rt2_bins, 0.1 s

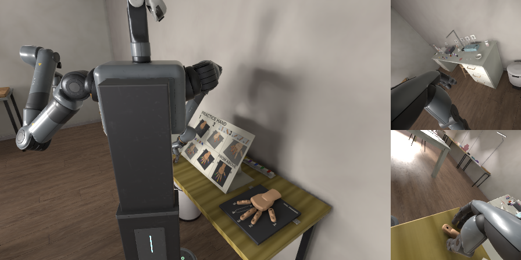R 384 -79 17, -1 0 -100, 49 87 0, 34, tips 17 21 123, 26 71 125, 6 71 125, -13 40 67. L 374 450 440, 0 0 -100, -100 0 0, 96, tips 17 13 122, 29 -106 123, 6 -107 125, -18 -107 121. Base. Camera -716 -105 716, 91 -9 -42, -10 -99 0

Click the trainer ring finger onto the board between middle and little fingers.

0 128 128 128 128 128 128 191 128 129 128 128 127 128 128 127 128 128 128 128 128 128 128 128 128 128 0 128 128 128 128 128 128 128 128 128 128 128 128 128 128 128
